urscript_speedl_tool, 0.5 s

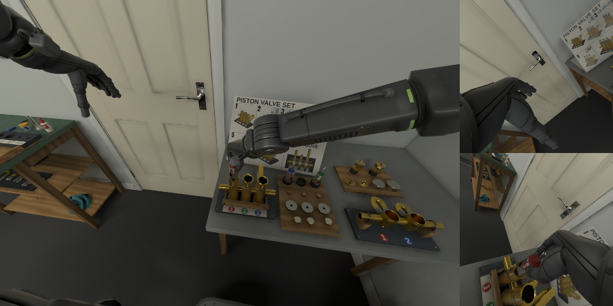R 14 372 338, -6 100 -2, -50 -1 87, 12, tips 13 23 104, 12 57 105, 5 38 53, -9 36 47, -18 35 42. L -302 174 361, 0 100 0, -15 0 -99, 81, tips 13 10 103, 18 -89 104, 3 -90 105, -11 -90 102, -24 -88 86. Base. Camera 559, 0 68 73, 100 0 0

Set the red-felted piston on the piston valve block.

speedl(in_tool([-0.001, 0.000, 0.017, 0.00, 0.00, 0.00]), a=5) # right
rq_move(255) # right
set_thumb([0.000, 0.000, 0.000]) # right
set_index([0.000, 0.000, 0.000]) # right
set_middle([0.000, 0.000, 0.000]) # right
set_ring([0.000, 0.000, 0.000]) # right
set_little([0.000, 0.000, 0.000]) # right
speedl(in_tool([0.000, 0.000, 0.000, 0.00, 0.00, 0.00]), a=5) # left
rq_move(0) # left
set_thumb([0.000, 0.000, 0.000]) # left
set_index([0.000, 0.000, 0.000]) # left
set_middle([0.000, 0.000, 0.000]) # left
set_ring([0.000, 0.000, 0.000]) # left
set_little([0.000, 0.000, 0.000]) # left
set_base([0.000, 0.000, 0.000])
